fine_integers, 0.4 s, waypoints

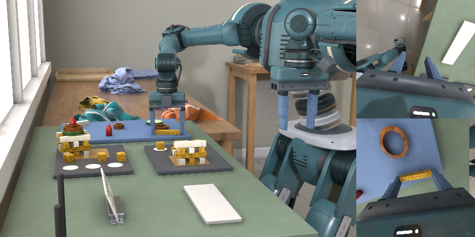R 341 -254 30, 0 1 -100, -89 45 0, 78. L 309 316 157, 0 0 -100, 97 -25 0, 50. Base. Camera 999 1126 382, -44 -87 -20, -89 45 0
34076,-25432,2999,-16400,26752,122,7826,30859,31605,15724,-24868,-19162,29,4992,0,0,0

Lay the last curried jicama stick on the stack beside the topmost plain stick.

34737,-22794,6520,-16635,26611,128,7535,30882,31599,15731,-24868,-19162,29,4992,-14,16,0
